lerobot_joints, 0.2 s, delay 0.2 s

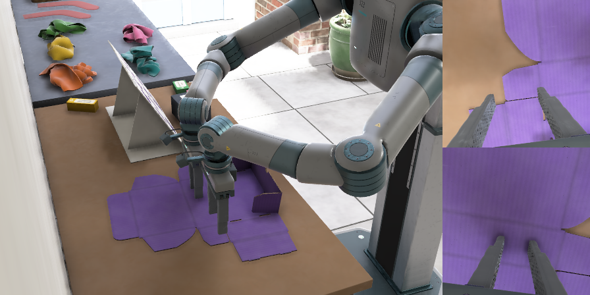R joints 63 11 -81 75 64 -87 62, 638 -6 15, 0 0 -100, 1 -100 0, 40. L joints 65 36 -77 91 71 -87 53, 635 207 66, -1 -4 -100, 0 -100 4, 70. Torso joints 760. Base. Camera 937 1271 959, -24 -82 -52, -96 29 -1
{"right_j1.pos": 63.4, "right_j2.pos": 11.1, "right_j3.pos": -80.7, "right_j4.pos": 74.8, "right_j5.pos": 63.7, "right_j6.pos": -86.6, "right_j7.pos": 62.0, "right_grip.pos": 31, "left_j1.pos": 65.0, "left_j2.pos": 35.9, "left_j3.pos": -76.6, "left_j4.pos": 90.5, "left_j5.pos": 71.5, "left_j6.pos": -86.6, "left_j7.pos": 52.6, "left_grip.pos": 55, "t1.pos": 760.2, "forward.pos": 0.0, "left.pos": 0.0, "turn_left.pos": 0.0}

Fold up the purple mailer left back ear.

{"right_j1.pos": 62.9, "right_j2.pos": 10.9, "right_j3.pos": -80.9, "right_j4.pos": 74.2, "right_j5.pos": 63.5, "right_j6.pos": -86.1, "right_j7.pos": 61.7, "right_grip.pos": 31, "left_j1.pos": 62.8, "left_j2.pos": 33.9, "left_j3.pos": -78.9, "left_j4.pos": 85.9, "left_j5.pos": 69.7, "left_j6.pos": -82.2, "left_j7.pos": 49.4, "left_grip.pos": 55, "t1.pos": 759.2, "forward.pos": 0.0, "left.pos": 0.0, "turn_left.pos": 0.0}
